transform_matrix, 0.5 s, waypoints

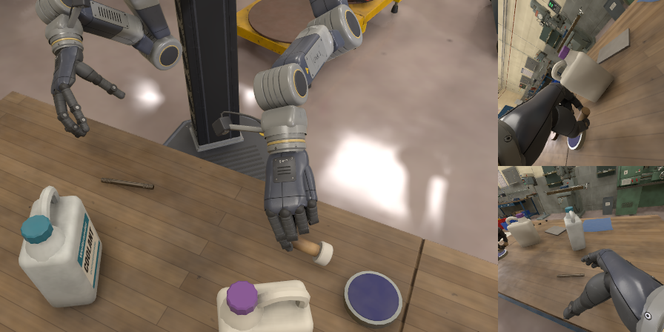R 333 -325 118, 51 51 -70, 73 -68 3, 96, tips 15 -12 123, 21 106 124, 4 106 125, -13 107 122, -28 104 102. L 720 -73 101, 33 12 -94, -86 44 -25, 7, tips 15 -31 124, 15 -62 125, 7 -44 69, -10 -41 61, -21 -40 55. Camera 1066 -250 705, -63 20 -75, 31 95 -1
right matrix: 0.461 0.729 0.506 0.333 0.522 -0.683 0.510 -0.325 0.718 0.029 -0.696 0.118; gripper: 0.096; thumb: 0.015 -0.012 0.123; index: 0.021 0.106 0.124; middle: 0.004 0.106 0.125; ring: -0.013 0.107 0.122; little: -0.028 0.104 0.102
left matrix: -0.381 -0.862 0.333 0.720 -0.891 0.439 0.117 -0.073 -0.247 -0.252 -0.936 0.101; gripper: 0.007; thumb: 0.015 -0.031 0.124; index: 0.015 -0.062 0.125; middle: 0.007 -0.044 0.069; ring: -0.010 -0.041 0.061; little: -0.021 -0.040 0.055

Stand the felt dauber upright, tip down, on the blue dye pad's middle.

right matrix: 0.460 0.729 0.506 0.333 0.523 -0.683 0.510 -0.325 0.718 0.030 -0.696 0.118
left matrix: -0.073 -0.944 0.322 0.746 -0.967 -0.013 -0.256 -0.032 0.245 -0.330 -0.912 0.119; gripper: 0.000; thumb: 0.015 -0.034 0.123; index: 0.015 -0.059 0.124
